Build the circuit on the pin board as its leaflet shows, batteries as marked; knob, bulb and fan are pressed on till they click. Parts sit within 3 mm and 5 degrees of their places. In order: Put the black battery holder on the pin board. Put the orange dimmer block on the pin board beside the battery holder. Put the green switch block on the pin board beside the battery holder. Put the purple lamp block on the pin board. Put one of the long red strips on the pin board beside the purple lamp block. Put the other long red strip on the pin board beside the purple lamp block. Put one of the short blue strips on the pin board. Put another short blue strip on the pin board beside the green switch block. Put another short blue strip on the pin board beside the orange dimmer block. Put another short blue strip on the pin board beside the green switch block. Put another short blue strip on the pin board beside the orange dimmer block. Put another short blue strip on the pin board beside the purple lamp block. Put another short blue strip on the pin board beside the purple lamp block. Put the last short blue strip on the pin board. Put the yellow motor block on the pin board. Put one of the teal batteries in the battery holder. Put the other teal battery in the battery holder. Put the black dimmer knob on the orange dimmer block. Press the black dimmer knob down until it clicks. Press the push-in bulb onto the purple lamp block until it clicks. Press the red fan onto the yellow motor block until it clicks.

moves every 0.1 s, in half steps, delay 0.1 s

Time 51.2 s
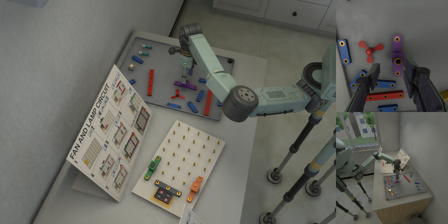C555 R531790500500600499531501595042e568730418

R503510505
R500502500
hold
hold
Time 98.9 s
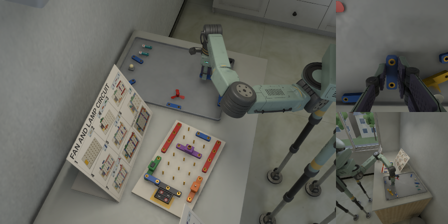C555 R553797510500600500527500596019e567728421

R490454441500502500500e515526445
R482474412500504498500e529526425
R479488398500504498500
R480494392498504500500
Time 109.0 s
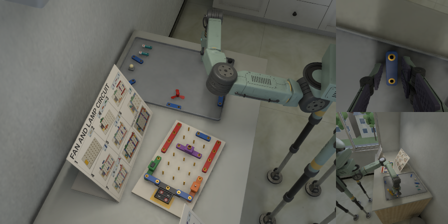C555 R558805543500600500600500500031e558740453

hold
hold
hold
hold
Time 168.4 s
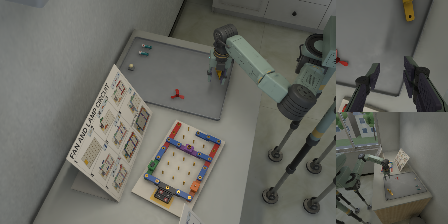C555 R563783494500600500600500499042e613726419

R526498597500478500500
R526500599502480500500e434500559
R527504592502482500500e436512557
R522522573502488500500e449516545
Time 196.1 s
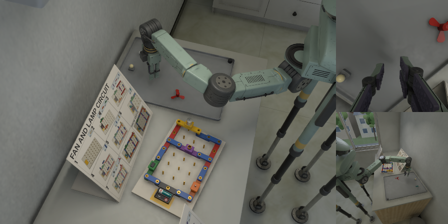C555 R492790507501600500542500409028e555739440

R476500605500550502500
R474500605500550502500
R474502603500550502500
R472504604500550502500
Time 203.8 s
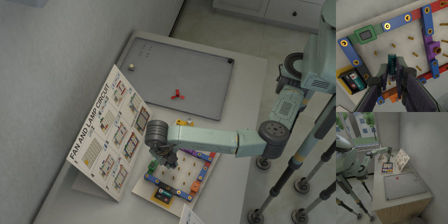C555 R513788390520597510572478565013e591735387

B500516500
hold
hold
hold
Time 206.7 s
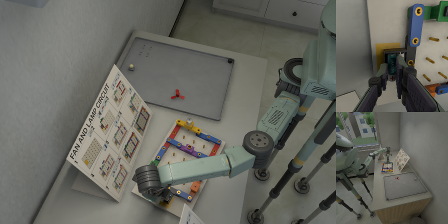C555 R506799365518597518545475586013e581743383

R500506500
R500502500
hold
hold
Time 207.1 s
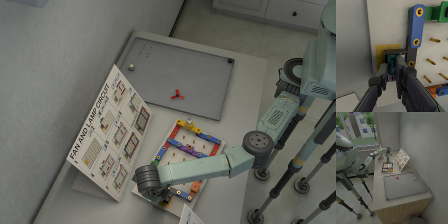C555 R506799365518597518545475586013e580744383

R502504500
R502506500500500500510
R502506500502500500505
hold
R500504500500500500500
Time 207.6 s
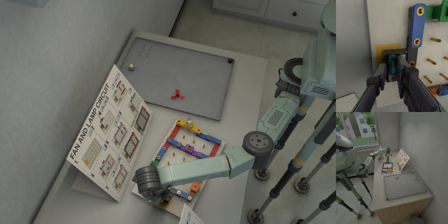C555 R506800365518596519545475586018e581744382

R500502500498500500500
R500496502490500509500
R501488504480500517500
R503484503475498525500
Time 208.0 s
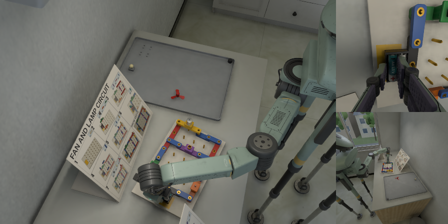C555 R506800365514598514546481587018e583743381

R503486503477498524500
R502492501485500516500
R500498502
hold
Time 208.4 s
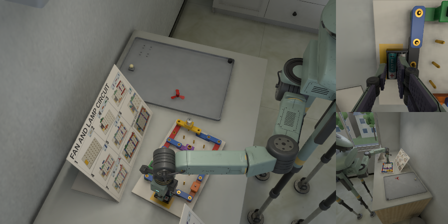C555 R507797366500600500547500588018e597737376

R500500500502500500482
hold
hold
hold
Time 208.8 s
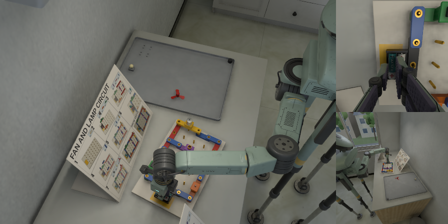C555 R507797366500600500547500588009e597737375

hold
hold
R500502500
R500508500
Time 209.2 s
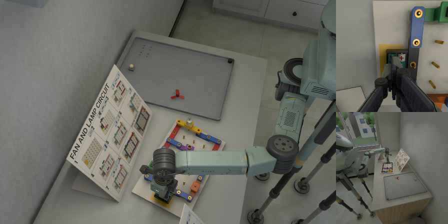C555 R507797366500600501547500588000e597737376

R500514500
R500518500
R498520500
R500524500
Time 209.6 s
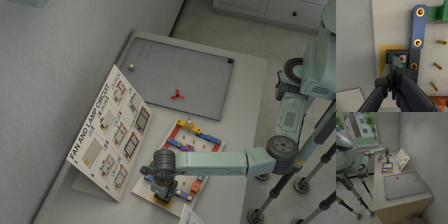C555 R507799366500600500547500588000e597738375

R500522500
R500524500
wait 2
R500506500
R500488502
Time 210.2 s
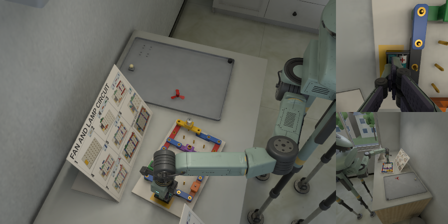C555 R507800366500600500547500588000e597739375

R500460508
R499438521
R496450552
R494474586500498500536
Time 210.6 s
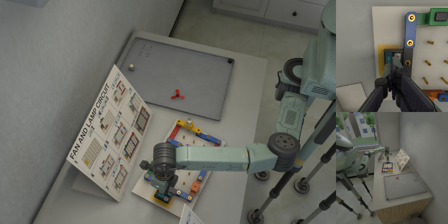C555 R507791369500600500547500588000e597735376

R495490604
R497498606
R499500607
R502502609
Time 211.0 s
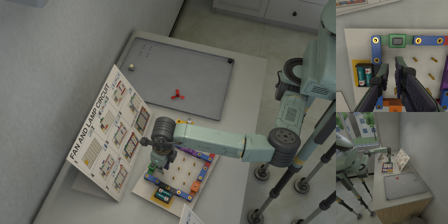C555 R506789391500600500546500589016e596731378

R506502608500498500500
R508502607
R511500604
R516500605e472510511
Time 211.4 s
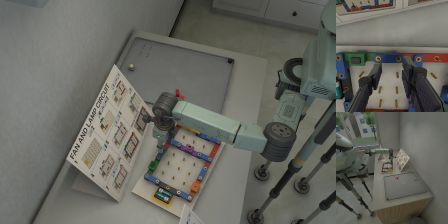C555 R507789414499600499545501589036e592728381

R518502607502498500500e467520510
R521502602
R525500603
R529500602
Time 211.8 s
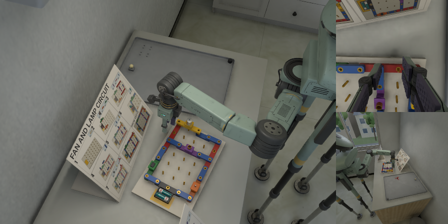C555 R511789437499600500544501590036e586729384

R533502601
R535502603e457518525
R538500598502498500500e455524525
R543502599
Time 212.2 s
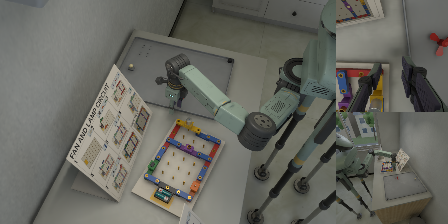C555 R518790460499600500544501590036e578728389

R546502596
R550502597
R551502592e455504544
R555500591500498500500e449522545
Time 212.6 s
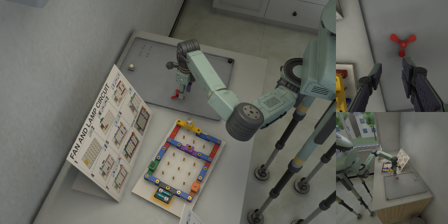C555 R529790480499600500544500590036e569727398

R559500589
R563502588
R566500585
R567502580501498498500e459506561
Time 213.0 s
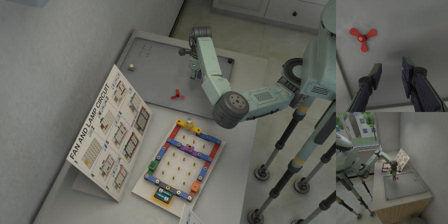C555 R542790500499600499543501590036e559727409

R571502581e453524569
R573502579e461512575
R576500576e472488581
R575500572e477488582
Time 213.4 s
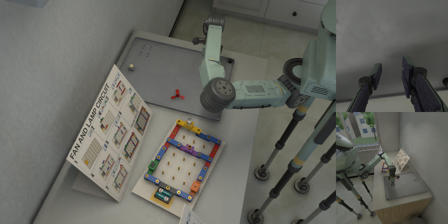C555 R557791517500600500542500591036e551729425

R577502570502498500500e472514587
R581502571e474520595
R582502566
R581504562
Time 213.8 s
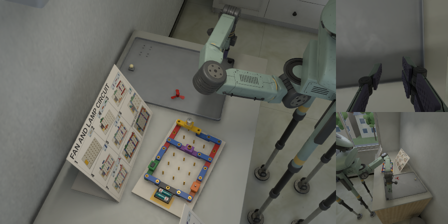C555 R575791532500600500541500591036e545729444

R563518548
R543530535
R523522517
R508506506
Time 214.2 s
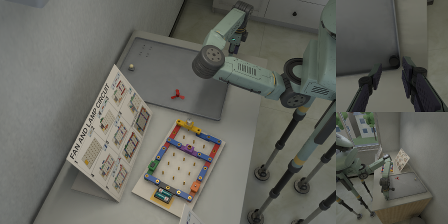C555 R587795542500600500541500591036e545727462

R500500500
hold
hold
hold
R500478500500500500540
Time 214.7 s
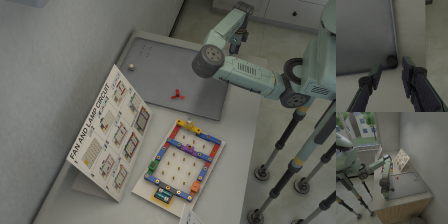C555 R587795542500600500541500591036e545728463

R500456500500500500540
R500448500500500500540e500500500
R500452500500498500540e495516505
R500472500500500500540e496516507
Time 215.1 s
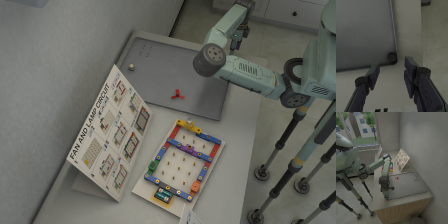C555 R587788542500600501541500591048e545726462

R500490500498500500539
hold
R500502500500500500500
hold
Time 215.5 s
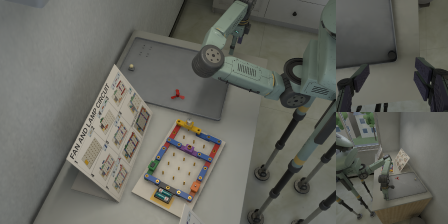C555 R587784542500600500540500591083e544728463

hold
hold
R498524500500500500460
R496542501500500500460
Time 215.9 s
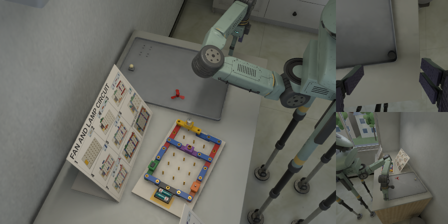C555 R587784542500600500541500591095e544728463

R496532501500500500460
R498512500500500500460
R500500500500500500460
R500500500500500500464
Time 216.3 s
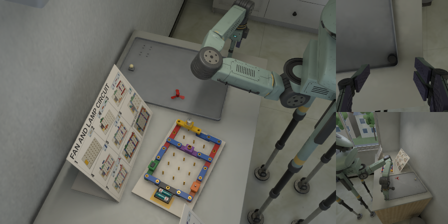C555 R587790542500600500541500591073e544731463

hold
R500504500
R500524500
R500546500
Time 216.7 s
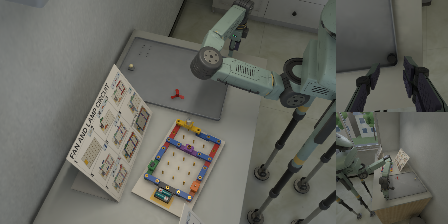C555 R587790542500600500541500591037e544731463

R500548500
R498540500
R500530500
R500520500
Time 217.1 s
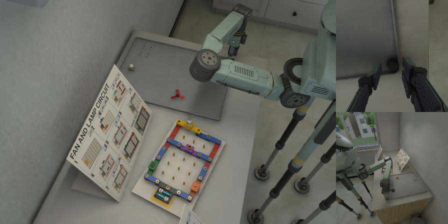C555 R586800542500600500541500591037e543735464

R500510500
hold
hold
R500500500500500500476
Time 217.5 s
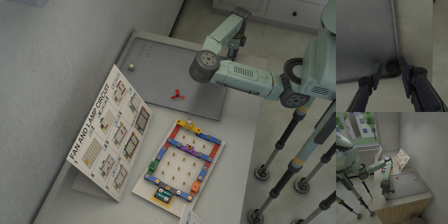C555 R587803542500600500541500591037e542736464

hold
hold
hold
hold
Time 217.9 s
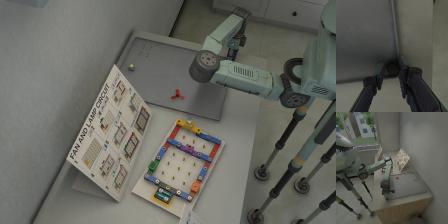C555 R587803542500600500541500591021e542736464

hold
hold
hold
R500498500
R500490500
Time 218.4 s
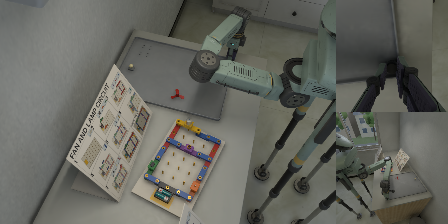C555 R587803542500600500541500591017e542736464

R500478500
R500466500
R500460500e504488499
R500472500
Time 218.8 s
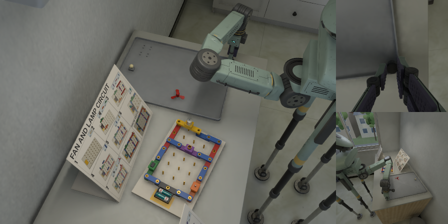C555 R587797542500600500541500591017e543734463

hold
hold
hold
R500468500
R497436497
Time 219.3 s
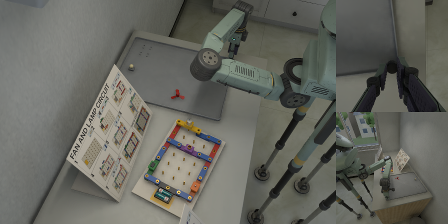C555 R587795542500600500541500591017e543733463

R479426480500498500500
R458434461
R439458443500494500500
R430486431500492500500e500520409
